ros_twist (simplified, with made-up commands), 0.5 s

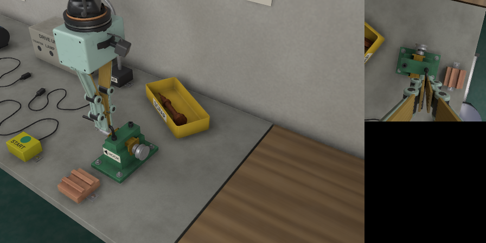R 593 491 937, 0 0 -100, 7 -100 0, 4. Camera 1135 33 1482, -45 64 -62, 82 58 1

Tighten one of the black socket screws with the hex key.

twist: {linear: {x: 0.002, y: 0.011, z: 0.000}, angular: {x: 0.00, y: 0.00, z: -0.43}}
gripper: {position: 0.000}
